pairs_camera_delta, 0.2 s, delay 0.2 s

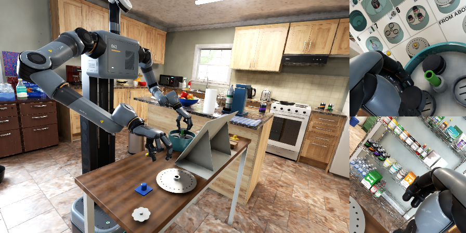R -52 149 644, 26 96 -1, 86 -24 -46, 49, tips 17 14 124, 26 79 125, 6 79 125, -13 40 67. L 57 78 1141, -9 97 23, -93 -16 32, 36, tips 17 -20 123, 26 -73 125, 6 -72 125, -14 -42 56. Camera 451, 9 -97 -24

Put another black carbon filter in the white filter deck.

R: position x=+0 y=+0 z=+0 grip=+1 thumb thumb_x=+0 thumb_y=-1 thumb_z=+0 index index_x=+0 index_y=+1 index_z=+0 ring ring_x=+0 ring_y=+0 ring_z=+0 | L: position x=-1 y=+3 z=-1 rotation rx=+0.0 ry=+0.1 rz=+0.0 grip=-15 thumb thumb_x=+1 thumb_y=-15 thumb_z=-3 index index_x=-1 index_y=+8 index_z=-1 middle middle_x=+0 middle_y=+8 middle_z=-2 ring ring_x=+0 ring_y=+0 ring_z=+0
